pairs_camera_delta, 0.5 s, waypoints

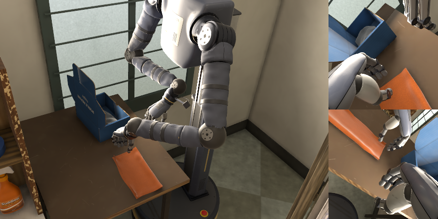R -36 83 1571, -10 77 63, -85 27 -46, 26, tips 15 26 124, 21 67 125, 4 68 125, -12 67 122, -28 70 109. L -165 164 1465, -9 81 58, 50 54 -67, 30, tips 15 -24 124, 21 -69 126, 4 -69 125, -13 -70 122, -28 -71 109. Base. Camera 1086, 7 -79 -61

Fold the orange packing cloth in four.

R: position x=+0 y=+0 z=+0 grip=-1 thumb thumb_x=+0 thumb_y=-1 thumb_z=+0 index index_x=+0 index_y=-1 index_z=+1 middle middle_x=+0 middle_y=+0 middle_z=+0 ring ring_x=-1 ring_y=+0 ring_z=+0 little little_x=+0 little_y=+0 little_z=-1 | L: position x=-9 y=+30 z=+19 rotation rx=+0.2 ry=-0.1 rz=-0.6 grip=+1 thumb thumb_x=+0 thumb_y=+0 thumb_z=+0 index index_x=+1 index_y=+1 index_z=+0 middle middle_x=+0 middle_y=+0 middle_z=+0 ring ring_x=+0 ring_y=+0 ring_z=+0 | base forward=+0 left=+0 turn_left=+0.0
